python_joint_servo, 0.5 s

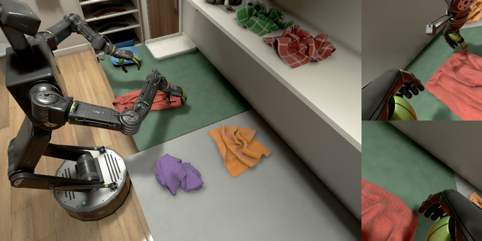R joints 69 27 -77 81 36 -74 68, 621 -129 846, 2 -1 -100, 98 -18 3, 53, tips 15 13 124, 21 81 126, 4 81 125, -12 82 122, -27 84 109. L joints 80 55 -86 132 38 -64 66, 460 119 948, 23 -10 -97, -90 35 -25, 62, tips 15 -8 125, 21 -85 125, 4 -86 125, -12 -85 122, -28 -88 109. Torso joints 386. Base. Camera 231 -1014 1803, 28 59 -76, 90 -43 0
right.servo_j([1.207, 0.465, -1.343, 1.419, 0.624, -1.290, 1.185])
right.gripper.move(0.053)
right.move_thumb(0.015, 0.013, 0.124)
right.move_index(0.021, 0.081, 0.126)
right.move_middle(0.004, 0.081, 0.125)
right.move_ring(-0.012, 0.082, 0.122)
right.move_little(-0.027, 0.084, 0.109)
left.servo_j([1.401, 0.960, -1.504, 2.298, 0.656, -1.110, 1.152])
left.gripper.move(0.062)
left.move_thumb(0.015, -0.008, 0.125)
left.move_index(0.021, -0.085, 0.125)
left.move_middle(0.004, -0.086, 0.125)
left.move_ring(-0.012, -0.085, 0.122)
left.move_little(-0.028, -0.088, 0.109)
torso.move(0.386)
base.move(0.000, 0.000, 0.000)

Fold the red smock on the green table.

right.servo_j([1.197, 0.444, -1.341, 1.379, 0.620, -1.289, 1.200])
right.gripper.move(0.054)
right.move_little(-0.027, 0.085, 0.109)
left.move_thumb(0.015, -0.009, 0.124)
